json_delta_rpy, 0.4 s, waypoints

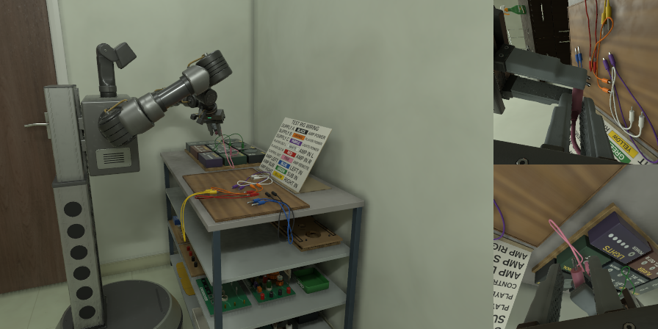R 498 58 224, 30 42 -86, -82 58 -1, 28. L 511 82 231, -2 -90 -44, 29 41 -87, 11. Base. Camera 39 -1516 501, 35 90 -26, 93 -36 0

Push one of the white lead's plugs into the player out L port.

{"right": {"position": {"x": -3.6, "y": -13.8, "z": 18.4}, "rotation": {"roll": -1.3, "pitch": -0.5, "yaw": 3.7}}, "left": {"position": {"x": 15.6, "y": 25.5, "z": 9.2}, "rotation": {"roll": 2.3, "pitch": -2.2, "yaw": -0.5}, "grip": 0.00}}
